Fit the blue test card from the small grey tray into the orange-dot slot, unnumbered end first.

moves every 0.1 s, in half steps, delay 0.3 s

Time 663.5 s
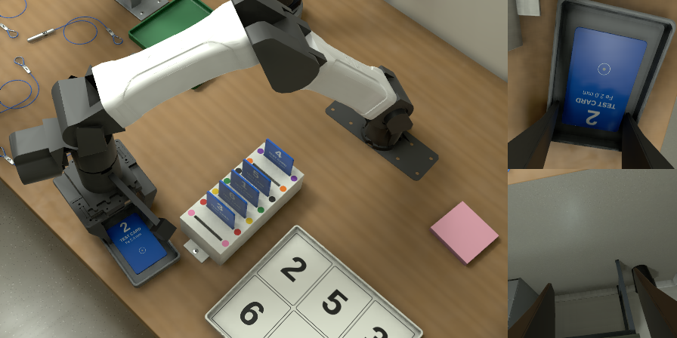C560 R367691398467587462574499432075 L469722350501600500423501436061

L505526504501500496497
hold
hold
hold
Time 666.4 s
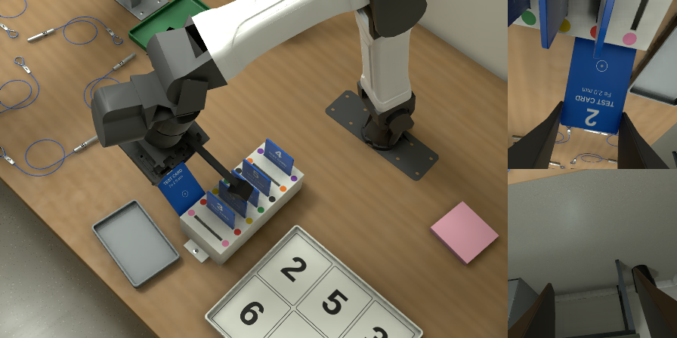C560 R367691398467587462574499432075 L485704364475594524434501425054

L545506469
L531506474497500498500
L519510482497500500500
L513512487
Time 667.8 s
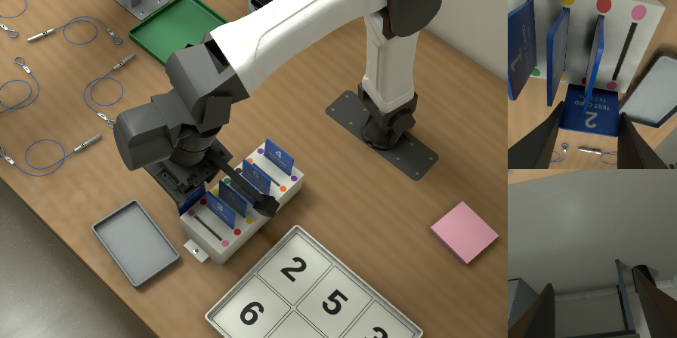C560 R367691398467587462574499432075 L493703358477595519434499425053

L514448508493462518500
L518456512495462516500
L522458515498462516500
L522460515499460514500
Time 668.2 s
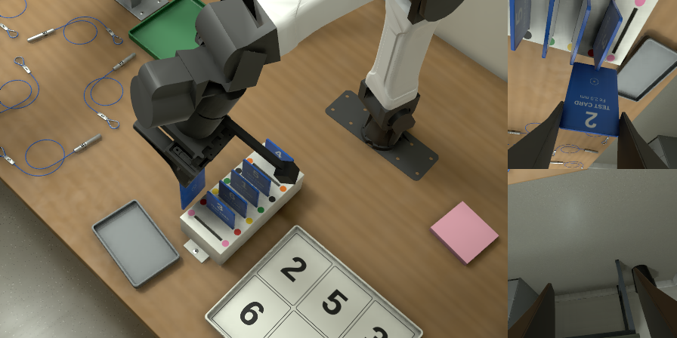C560 R367691398467587462574499432075 L494690359464593508452488413053

L524464514499460514500
L526468516500460513500
L529472515500460513500
L532478515501460511500
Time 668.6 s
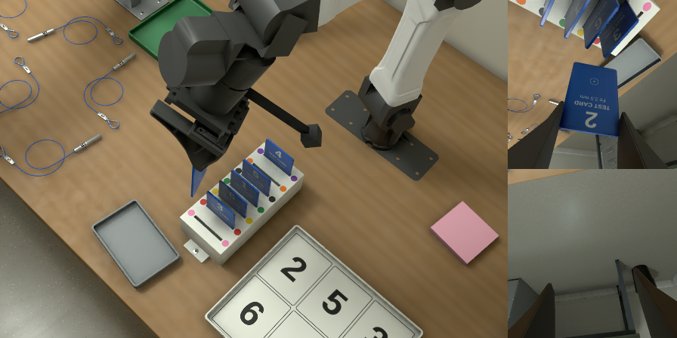C560 R367691398467587462574499432075 L498682361455589497476484404053

L538486517503460510500
L539492518504460508500
L538496517505458507500
L536498516506458505500
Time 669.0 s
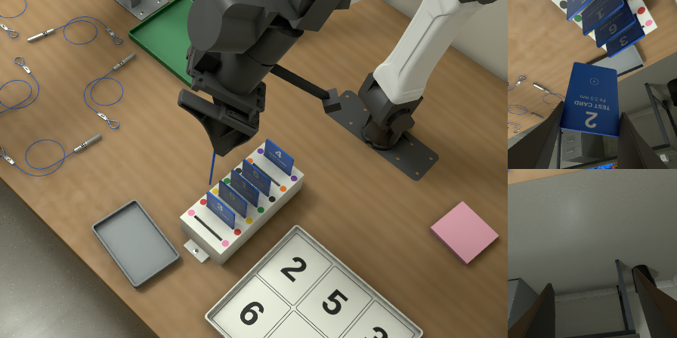C560 R367691398467587462574499432075 L504678364451586485503485401053

L536502516506458502500
L538508517506460499500
L536512516506460499500
L537514514507458498500
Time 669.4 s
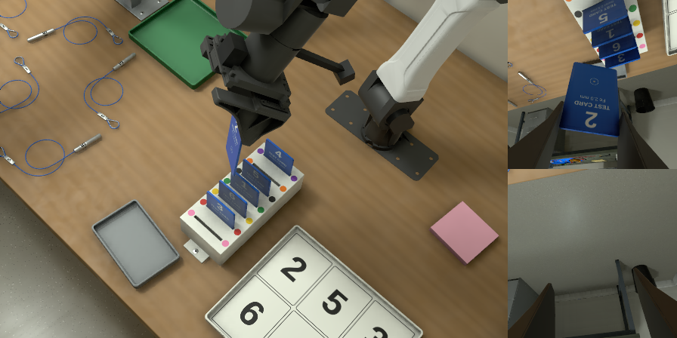C560 R367691398467587462574499432075 L510676367452584475530489405053

L534518512507458498500
L531522512507458495500
L528530510506458492500
L525536510506460489500
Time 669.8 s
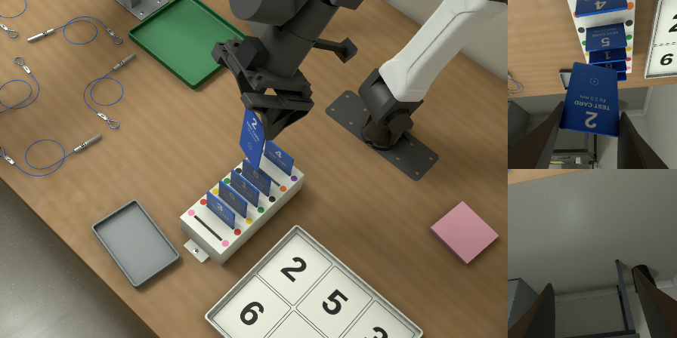C560 R367691398467587462574499432075 L516678370460586467554493416053

L519546505508472486500
L513550503510484485500
L509538502507494488500
hold
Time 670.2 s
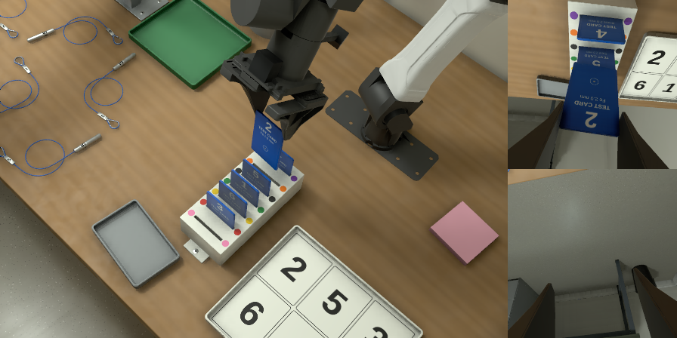C560 R367691398467587462574499432075 L520683371472588462573494432053

hold
hold
L501510498502500501500
L502516497
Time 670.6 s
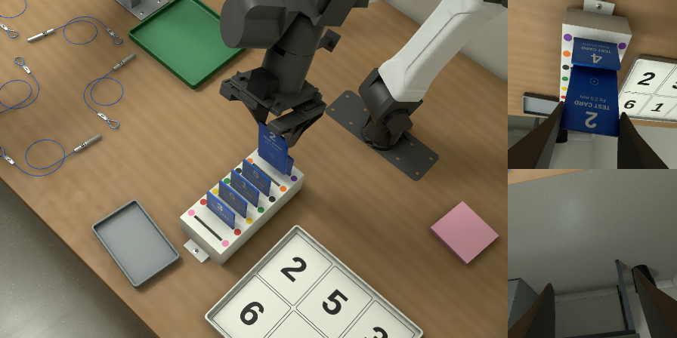C560 R367691398467587462574499432075 L521688372479591465575492434053

L504520495500502503500
L502520497
L501518498
L501516498
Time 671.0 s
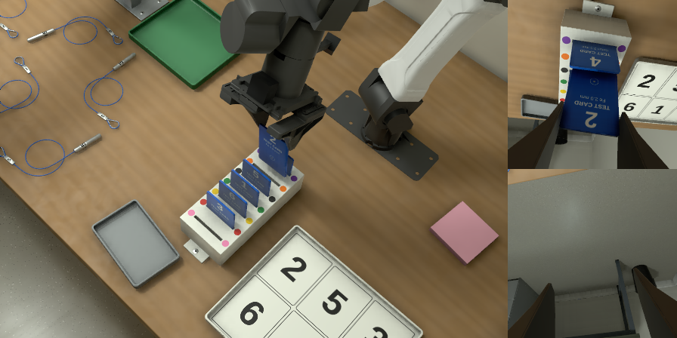C560 R367691398467587462574499432075 L522691371479591465575492434053

L499514502
L495514503
L489508501
L481504498499500502500
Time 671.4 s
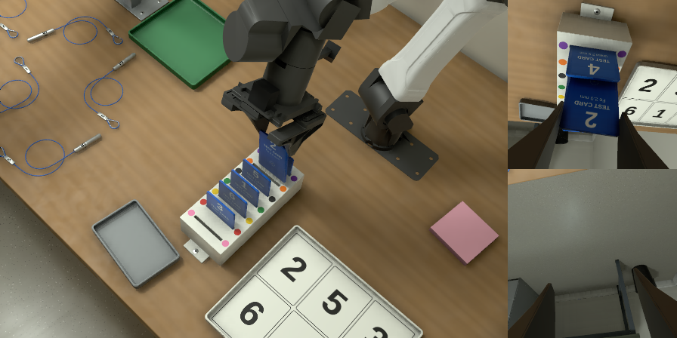C560 R367691398467587462574499432075 L522693371478591465575492434053

L480504497
L481504498
L493506499502498501500
L497504500504498508500
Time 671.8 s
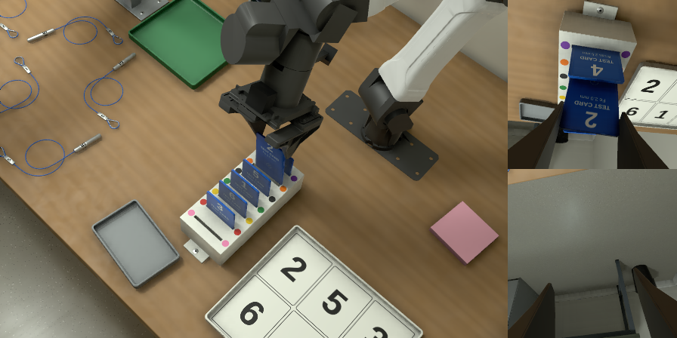C560 R367691398467587462574499432075 L520694371477591465574493434053

L503508500507500511500
L508510499510500513500
L507508498
hold
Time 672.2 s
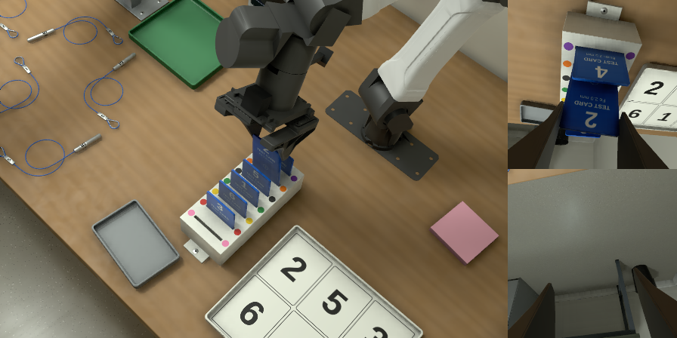C560 R367691398467587462574499432075 L520696371476591467575495434053

hold
hold
L502512501
L500522500502502501500
L500532500503502500500
